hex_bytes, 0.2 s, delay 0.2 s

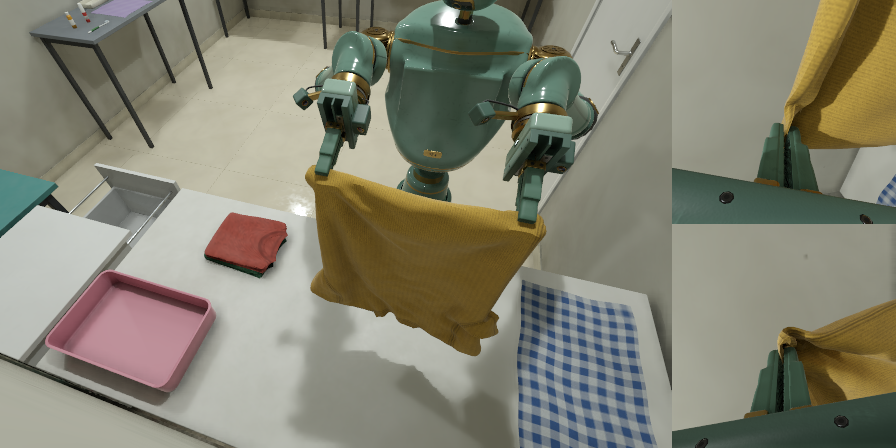R -30 353 388, -28 34 -90, 11 94 33, 3. L 238 356 294, -29 36 -89, 11 93 34, 3. Base. Camera 964, -3 78 63, 100 3 0

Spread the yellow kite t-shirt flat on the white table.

801AED77F800800800FDA802AE3783800800800FA0800800800
